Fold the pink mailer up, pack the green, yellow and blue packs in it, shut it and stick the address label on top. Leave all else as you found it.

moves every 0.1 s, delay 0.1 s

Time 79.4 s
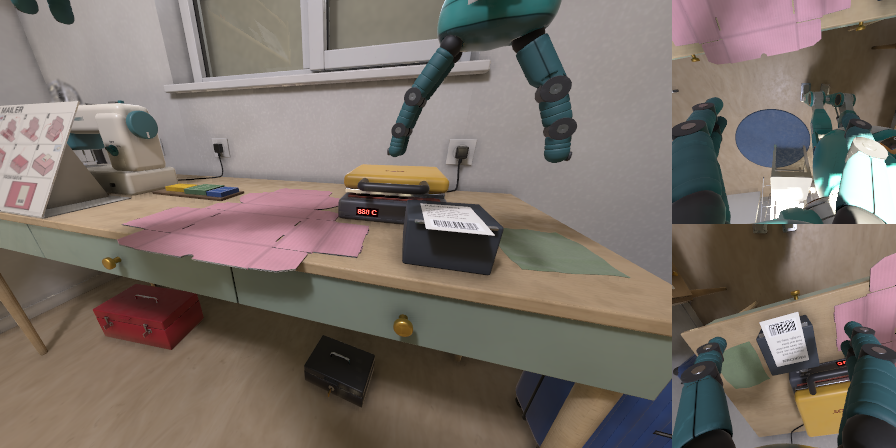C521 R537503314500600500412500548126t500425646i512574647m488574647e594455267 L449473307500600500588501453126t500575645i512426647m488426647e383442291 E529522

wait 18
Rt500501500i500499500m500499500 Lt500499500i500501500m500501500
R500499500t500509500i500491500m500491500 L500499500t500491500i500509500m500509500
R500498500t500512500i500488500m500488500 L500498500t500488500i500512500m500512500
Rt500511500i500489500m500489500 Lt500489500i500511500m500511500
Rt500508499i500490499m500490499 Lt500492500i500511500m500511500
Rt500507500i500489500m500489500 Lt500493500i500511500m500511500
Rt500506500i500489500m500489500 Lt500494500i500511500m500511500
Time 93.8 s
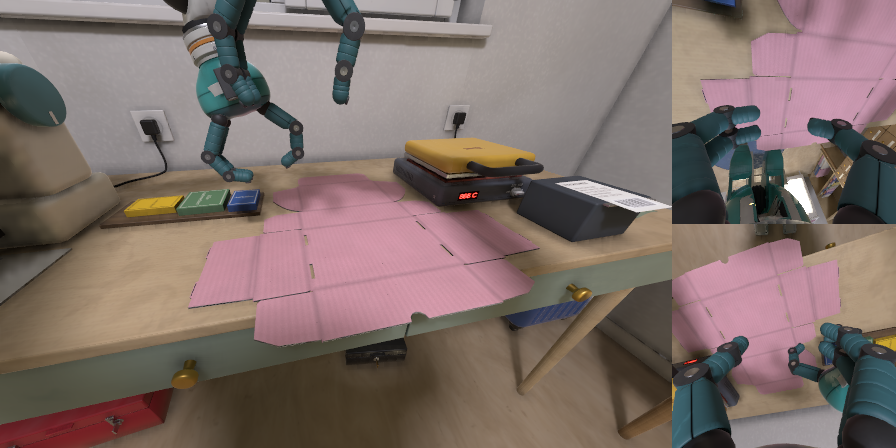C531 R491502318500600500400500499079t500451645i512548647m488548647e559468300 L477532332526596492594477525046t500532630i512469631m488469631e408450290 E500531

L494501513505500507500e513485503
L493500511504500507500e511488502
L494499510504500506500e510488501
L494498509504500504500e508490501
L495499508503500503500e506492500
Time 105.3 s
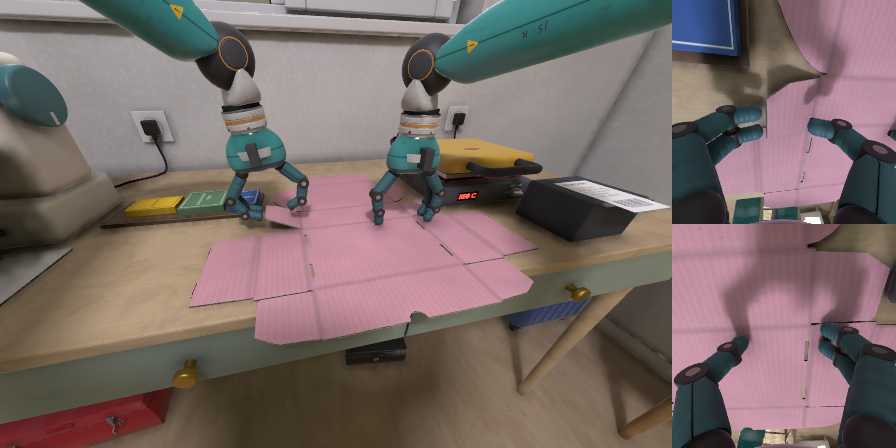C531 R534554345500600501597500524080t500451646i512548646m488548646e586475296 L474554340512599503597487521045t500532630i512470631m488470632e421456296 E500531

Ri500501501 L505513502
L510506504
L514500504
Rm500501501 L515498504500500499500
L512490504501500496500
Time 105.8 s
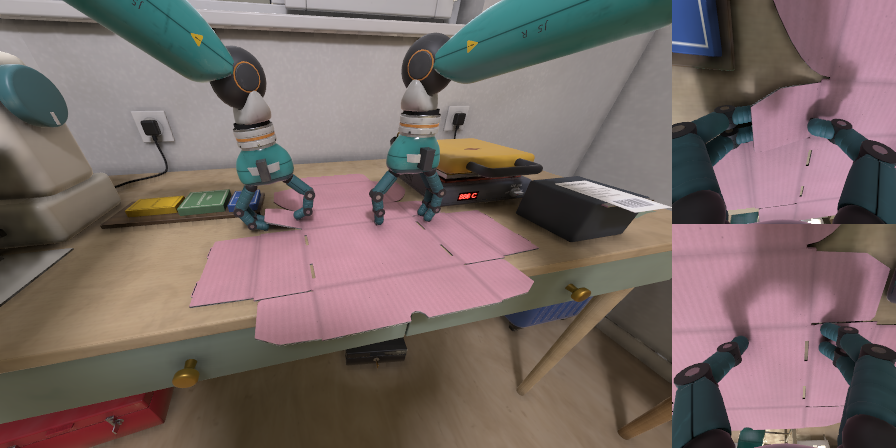C531 R534554345500600501597500524080t500451646i512548647m488548647e586475296 L479558340512599503597487521046t500532630i512469631m488469631e425458297 E500531

L508482503501500493500
L510478504502500493500
Rt500497500i500502500 L514481504501500494500
L520485505
L523489507
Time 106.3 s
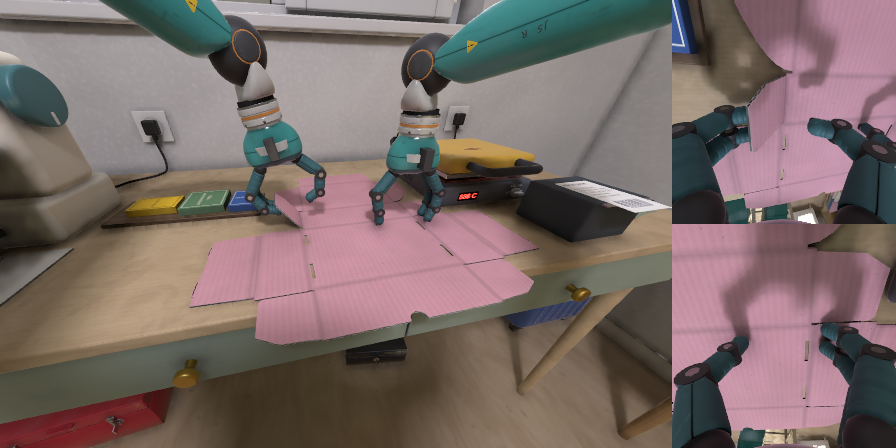C531 R534554345500600501597500524080t500451646i512548647m488548647e586475296 L486548342523597505595477521047t500532630i512469631m488469631e423455296 E500531

L527495507499500502500
L527501507499500504500
L526507507499500506500m500501499
Rt500496500 L524512507498499508500i500501499
L521518506498499509500
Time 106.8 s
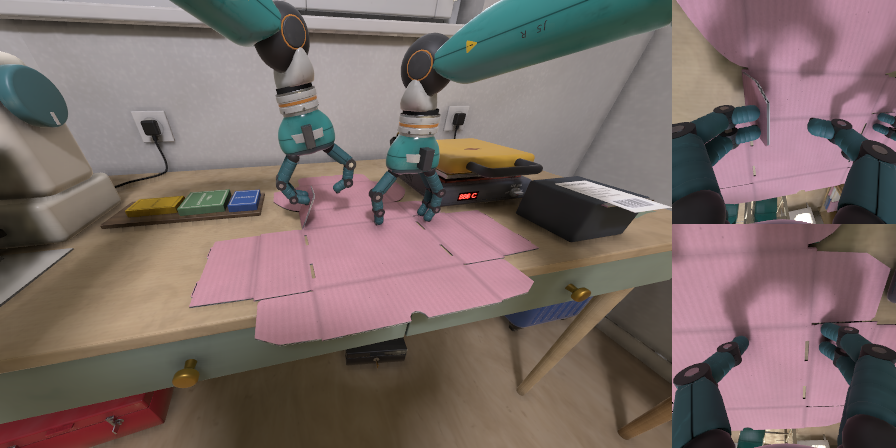C531 R534554345500600501597499524080t500451645i512548647m488548647e586475296 L499548345516599504596484521047t500532630i512469631m488469631e441458299 E500531

L518522505498500509500
L512517503499500506500
hold
Li500499500
hold
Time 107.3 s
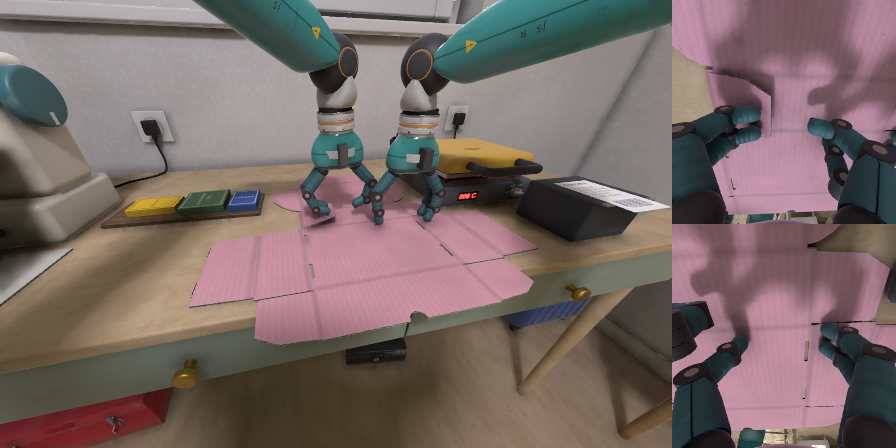C531 R534554345500600501597499524080t500451645i512548647m488548647e586475296 L505554346505600502597494522046t500532630i512470630m488469630e452464299 E500531

Lm500500501
hold
L500502502
L500503503
hold
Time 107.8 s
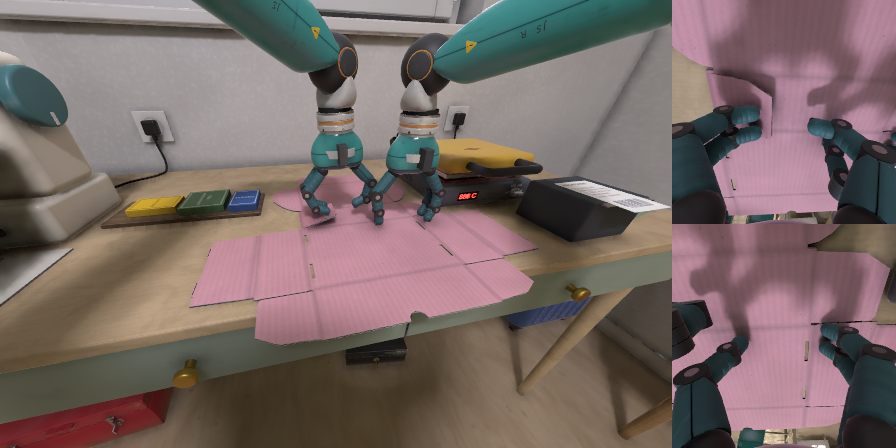C531 R534554345500600501597499524080t500451645i512548647m488548647e586475296 L505554347506600502597494522046t500532630i512469630m488470631e452465299 E500531

Rm500501501 Lm500499501
hold
Lm500499500
L497501501t500496500i500505501m500505500
L488500499t500490500i500510501
L480498497500500499500t500494500i500507500m500505500
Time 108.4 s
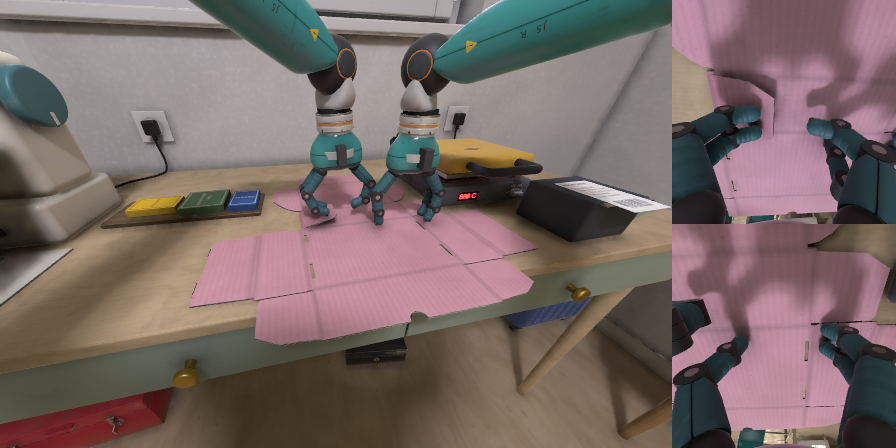C531 R534554345500600501597499524080t500451645i512548647m488548647e586475296 L503554346506600502597494522039t500529630i512473631m488472631e450464299 E500531

L476498496500500498500t500496500i500505500m500505500
L475498496500501498500t500498500i500503500m500505500e473487500
L476498496500501498500e475487499
Re498503500 L476497496500500498500t500498500i500499500m500503500
Ri500502500 L476498496t500500499i500502499m500502499
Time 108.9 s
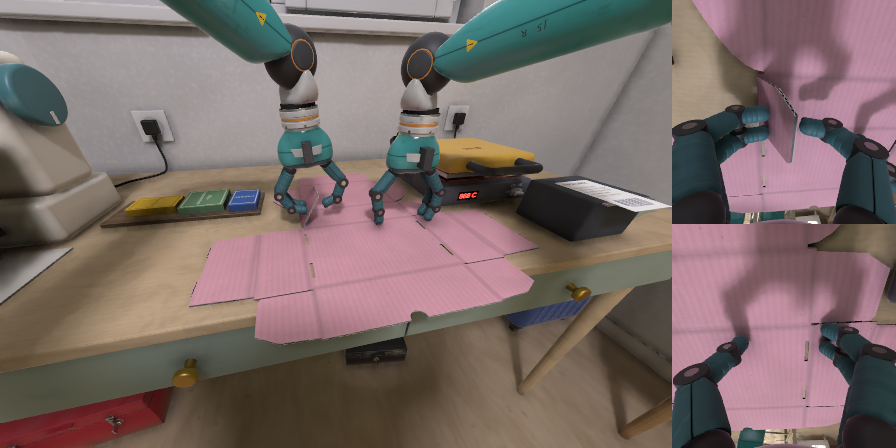C531 R534553345500600501597499524080t500451645i512548647m488548647e586474297 L490552343509600503597491521029t500524630i512478631m488478631e435457299 E500531

Rm500502501 L479498497500500499500t500496497i500506498m500505498
Rt500496501 L488500498t500500499i500501500m500501500
Lt500499501m500499501
Lm500498501
Lt500500501
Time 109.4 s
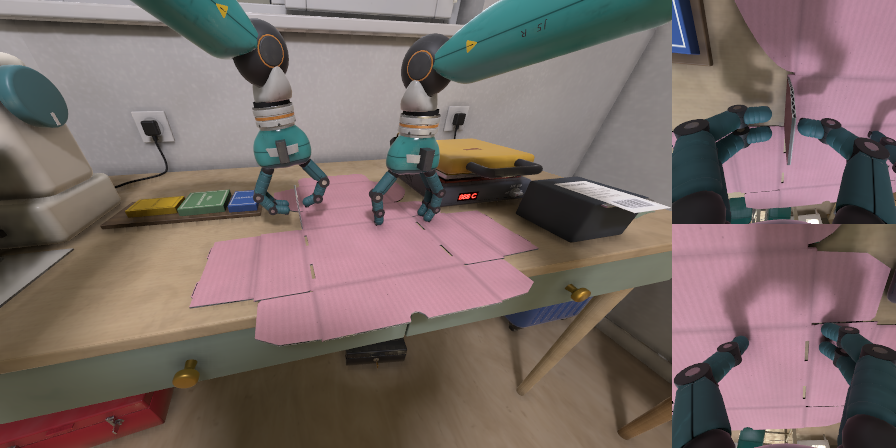C531 R534554345500600501597500524080t500451646i512549647m488548647e586474296 L484552342510599503597490521026t500522630i512479630m488479631e430455298 E500531

hold
Lt500498500i500501500m500502500
Lt500494500i500505500m500505500
Rt500496500
Li500505500m500505500
Lt500497500i500505500m500505500
Li500505500m500505500
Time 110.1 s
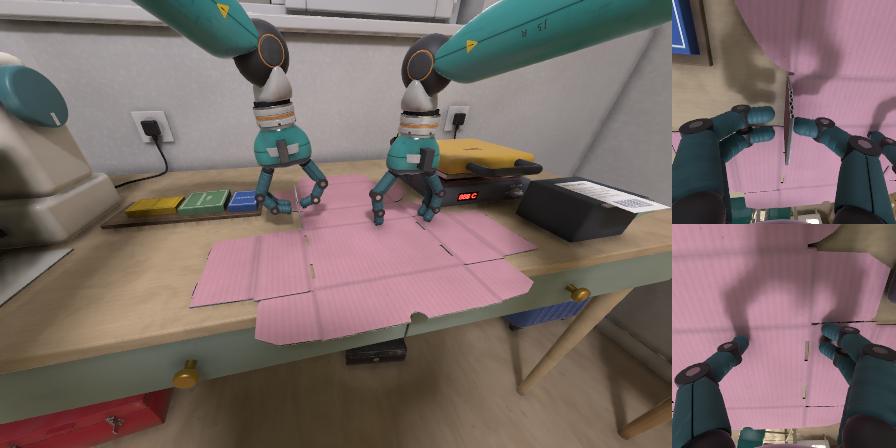C531 R534554345500600501597500524080t500451646i512549647m488548647e586474296 L484552342510599503597490521015t500517630i512484630m488485631e430455298 E500531

Ri500500501 Lt500497500i500505500m500505500
Rt500495500 Lt500496500i500505500m500505500
Rt500495499 Lt500496500i500505500m500505500
Lt500496500i500505500m500505500
Lt500496500i500505500m500505500
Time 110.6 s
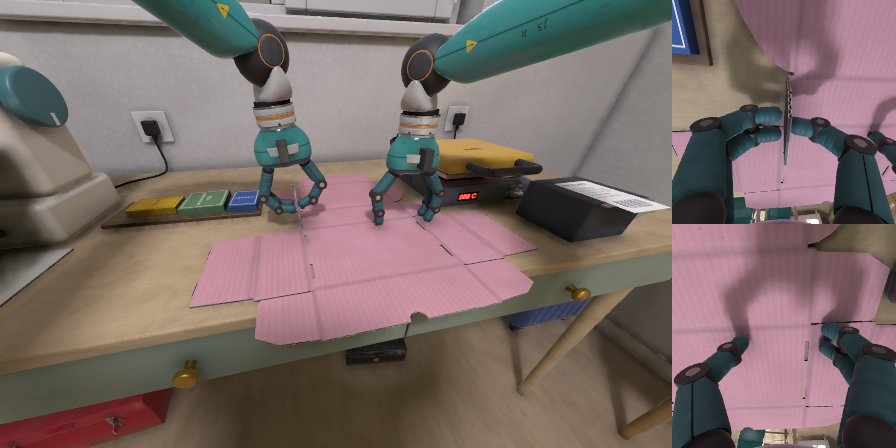C531 R534554345500600501597499523081t500450645i512549647m488548647e586474297 L484552342510599503597490521003t500512630i512491631m488492631e430455298 E500531

Rt500497500 Lt500498500
R501513499499499501500 Lt500497497i500502498m500503498
Rt500498500i500499500 Lt500493494i500505496m500506495
L500502502t500488491i500508494m500509493
hold
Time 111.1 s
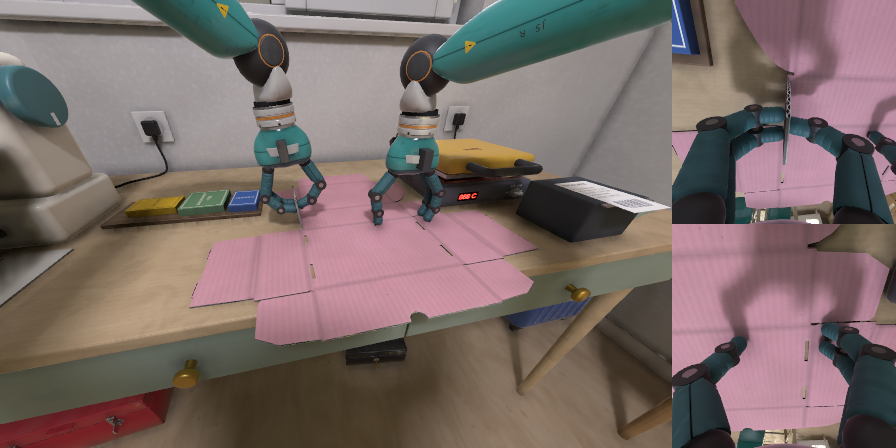C531 R534554345501600501597499523082t500449645i512549647m488548647e585474297 L484552342510599503597490521000t500510629i512494630m488494630e430455298 E500531

Rt500499501 Lt500488493i500509496m500510495
hold
Rt500500501 Li500509495
Rt500501501i500498500m500500501 Lm500510494
R501507499t500509495i500490493m500490492
R501499499t500512491i500488491m500488490
R500490499t500512491i500487486m500487487
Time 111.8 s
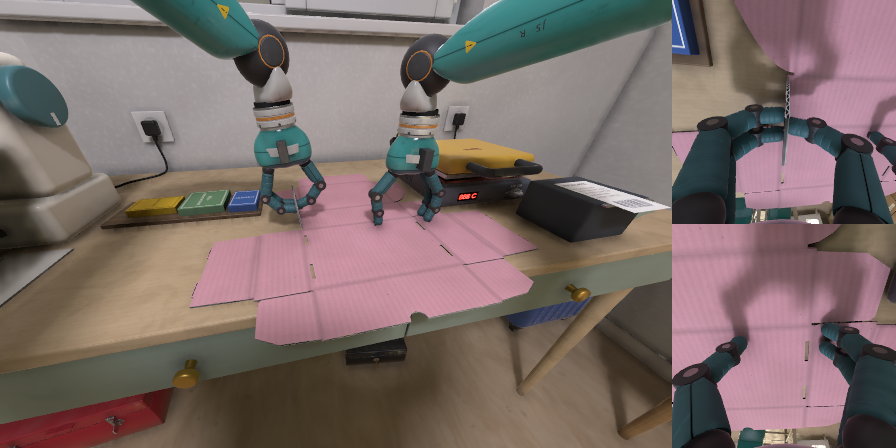C531 R534554345500600500597500524072t500453643i512542644m488543643e586474296 L484552342510599503597490521000t500509629i512494630m488494630e430455298 E500531

R499480501501500500500t500508491i500495493m500495493
R501480501t500503495i500496493m500496493 L497501500500502499500
R503481502500502501500i500497496m500497496 L494501502500504500500
R508484505499506503500 L491502504499505500500
R514488508499509505500t500501498i500499499 L491502504499506500500
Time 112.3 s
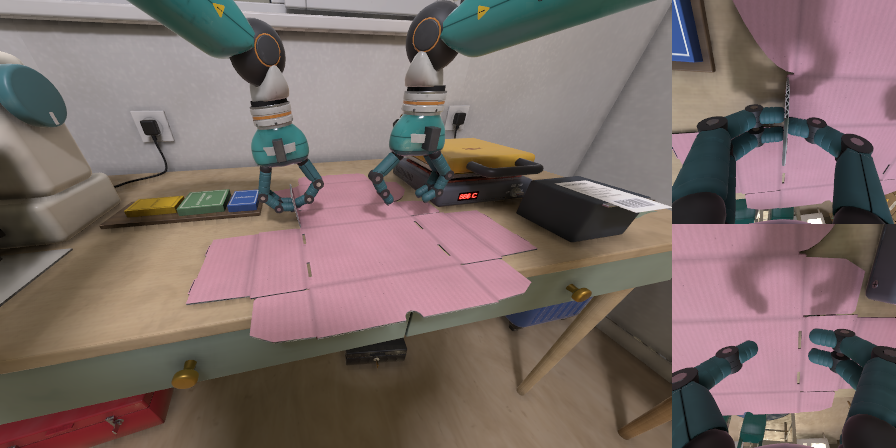C531 R534544346499600501598501522050t500464633i512531631m488532631e589469295 L483551343510599503598489517000t500509629i512494630m488495630e428456297 E500531

R520493510499512507500t500503497 L491502504500506500500
R521496511498513508500t500504498 L491501504500506500500
R516499508498510506500t500507501i500494499m500494499 L491501504500506500500
R507501504t500501500i500500501m500499500 L491501505500505500500
Ri500501500m500501500 L491501505500505500500
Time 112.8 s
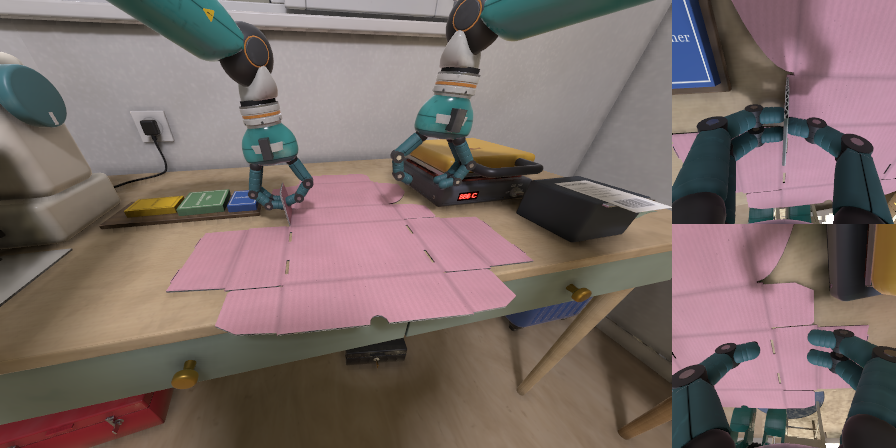C531 R543541350488599500599512503042t500469631i512529630m488529630e595469293 L478552345511599501599489507000t500509629i512494630m488495630e425458297 E500531

Rt500498498 L491501504500506500500
L494501502
L497501501500502501500
hold
hold
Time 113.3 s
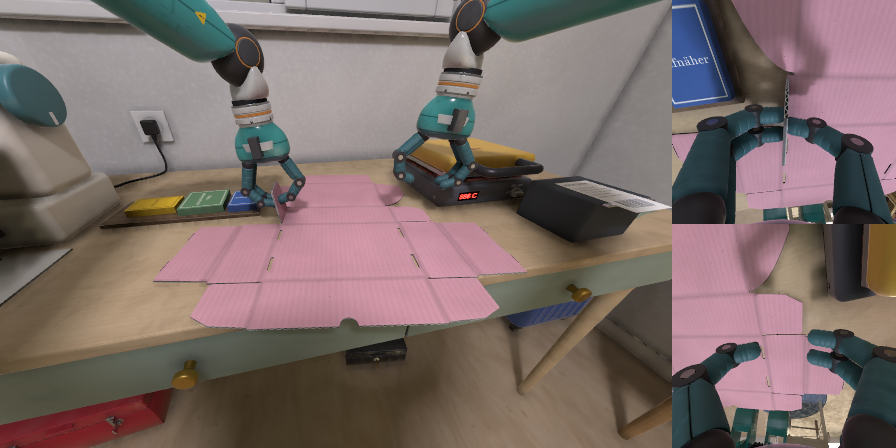C531 R543541351488599500599512503046t500468629i512531630m488531630e595469293 L475552347511599501599489500000t500509629i512494630m488495630e425458296 E500531

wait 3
R499501500 L500500499
hold
L500500499
hold
hold
R500506500 Lt500493495i500506496m500507496
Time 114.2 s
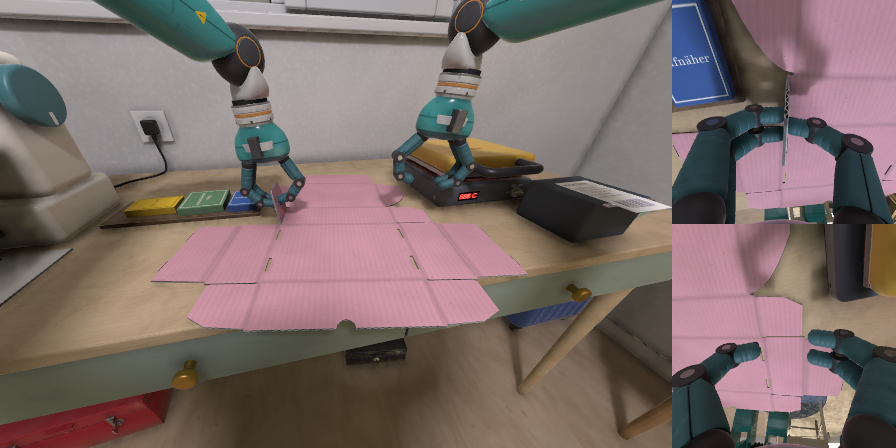C531 R543541351488599500599512503046t500468629i512531630m488531630e595469293 L475552347510599501599490500000t500509629i512494630m488495630e424458296 E500531

R500512501 Lt500498499i500502499m500502499
R500514501500499500500 Lt500501500i500499500m500499500
R500513501 L501500499t500502500i500498500m500497500
R501513500 L501500493t500503500i500496500m500496500
R501513501500499500500 L501500486t500505500i500494500m500493500
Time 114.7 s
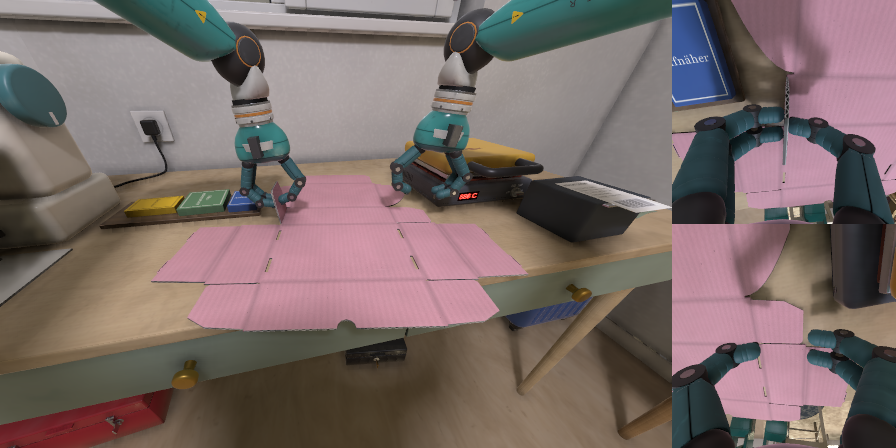C531 R543548351488599499599512503046t500468629i512531630m488531630e594473293 L475552345510599500599490500003t500512630i512492630m488492631e424458296 E500531

R500511501 L502500483500499501500t500513500i500485500m500486500
R499509500 L502500483t500520500i500482500m500482500
R500508500 L503500483499499501500t500520505i500474509m500474509
R501508501 L503500483500499502500t500522514i500474516m500473516
R501509501 L505500483500500502500t500518514i500482513m500480513
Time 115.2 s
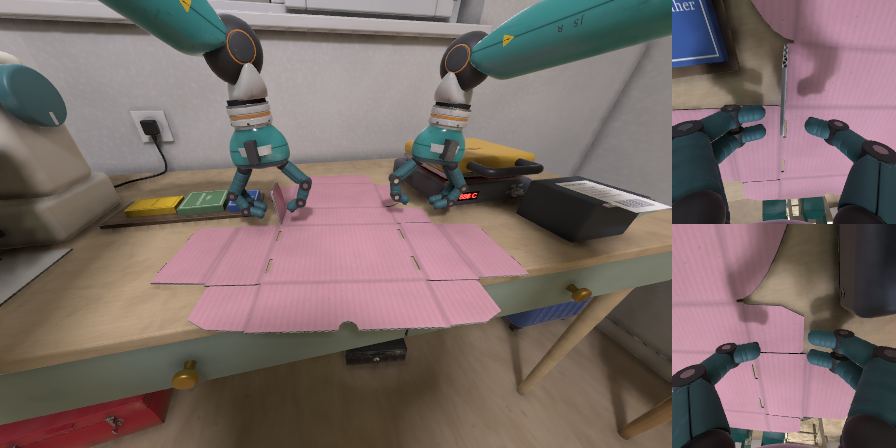C531 R543553351488599499599512504046t500468629i512531630m488531630e592476293 L476551336508600501600492502055t500536636i512464639m488464640e422453295 E500531

R500508500 L508500485500500502500
R499506500 L511500487499500502500i500495502m500496502
R500504500 L513500488499500503500
R500503500 L514500490500500503500
R500502500 L516500491500500503500t500501500e518495503
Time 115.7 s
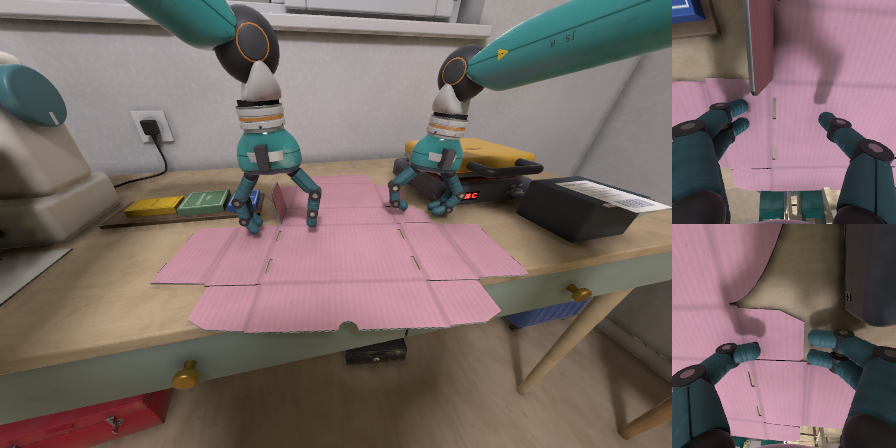C531 R543556352488599500599512504046t500468629i512531630m488531630e592477294 L482551329503600500600497502079t500548645i512452646m488452646e427450296 E500531

R500503500 L514502492e517496503
R500503500 L512504494500500502500e514499502
R500503500 L507505496
R500502500 L503506499
R500504499 L500509499
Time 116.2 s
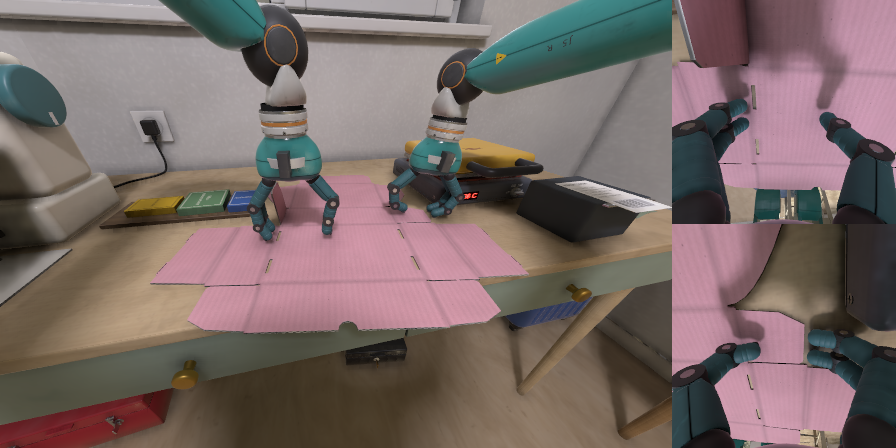C531 R543557352488599499599512504046t500468629i512531630m488531630e591478294 L487554326500600500600500502080t500549645i512452646m488452647e433450297 E500531

R500503500 L500508500
L500507501
R500502500 L500509500
hold
R500502501
